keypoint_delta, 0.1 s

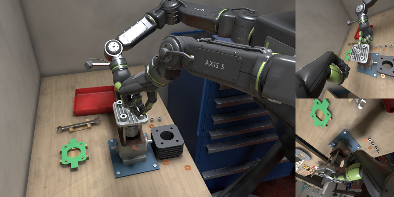R -63 531 721, 40 5 -91, 1 100 5, 6, tips 32 17 127, 19 33 77, 6 44 74, -10 40 66, -22 39 59. L -20 425 551, 0 100 -1, 86 0 -52, 0, tips 15 -39 121, 25 -50 126, 5 -49 125, -10 -42 58, -22 -41 53. Base. Camera 706, 0 57 82, 100 0 0

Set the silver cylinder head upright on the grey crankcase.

R498509502501489500501498498t500497500i500500500m500500500r500500500l500500500 L500500500t504469483i494516491m499515489r500500500l500499499
